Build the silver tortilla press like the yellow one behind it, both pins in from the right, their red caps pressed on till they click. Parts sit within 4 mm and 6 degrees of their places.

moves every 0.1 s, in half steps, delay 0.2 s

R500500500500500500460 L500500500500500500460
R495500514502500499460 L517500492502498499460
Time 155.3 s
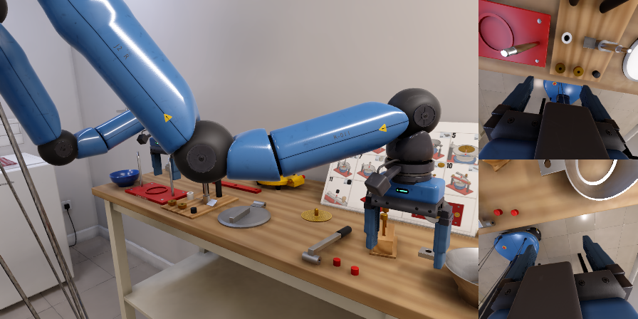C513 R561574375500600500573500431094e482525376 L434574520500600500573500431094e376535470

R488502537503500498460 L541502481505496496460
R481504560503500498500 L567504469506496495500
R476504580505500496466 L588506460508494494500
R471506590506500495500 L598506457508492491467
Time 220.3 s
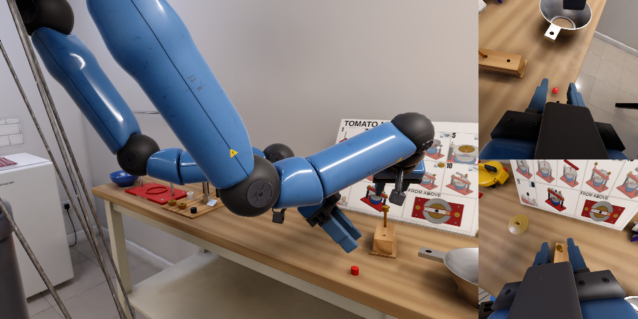C513 R583568439516571569597500477036e498539374 L553587406562571466453500412039e438538439

R500498500
hold
hold
hold
R499512506497500500500 L503520498
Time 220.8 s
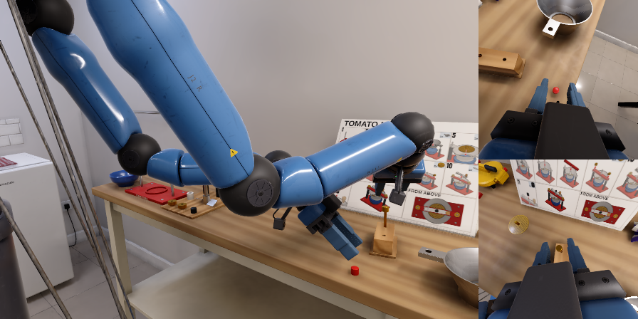C513 R583568439516571569597500477036e498539374 L553588406562571466452500412039e438537439

R498526514496500498500 L508540497
R499532516496500498500 L509544495
R501534512 L509538495
R502530509 L503524498
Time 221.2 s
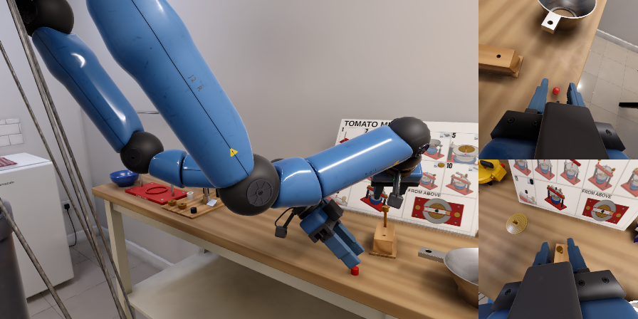C513 R583573441517572567597499477036e498539375 L554595406562571466452500412039e441536439

R499524506
R500514503
hold
L500500500
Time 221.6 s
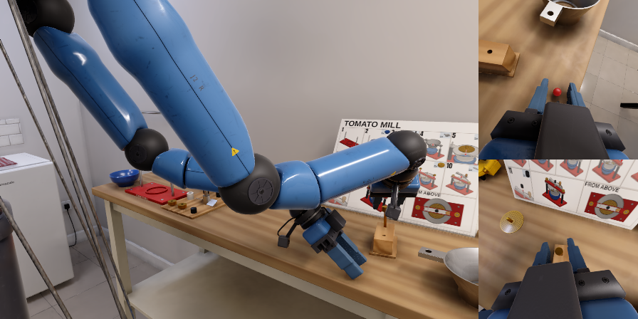C513 R583578443517572567597499477036e498539375 L555598405562571466452500412039e442535438

R500498500500500500464 L500500500500500500460
hold
hold
hold
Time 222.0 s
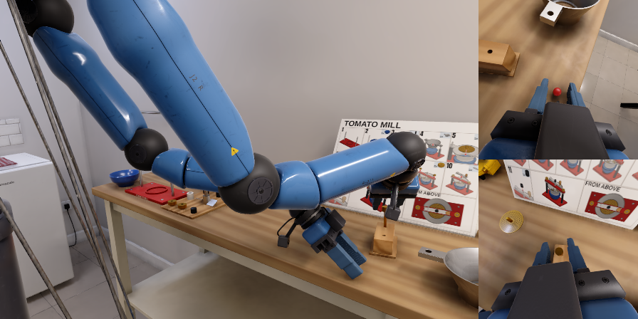C513 R583578443517572567597499477036e498539375 L555598405562571466452500412036e443535438

hold
hold
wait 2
R500476500 L500476500498498501500
R500454500 L501450507496496501500
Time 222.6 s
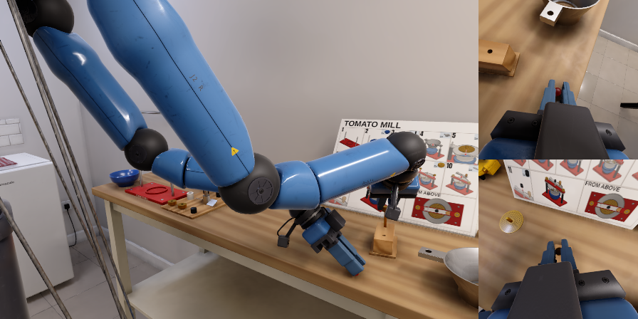C513 R583578443517572567597499477014e498539375 L555598405562571466452500412015e442535438

R497444500 L500440530485486507500
R494438499501504502500 L500440556474476512500
R488424494512518506500 L500446576466468519500
R480408488523532510500 L501450586462462519500
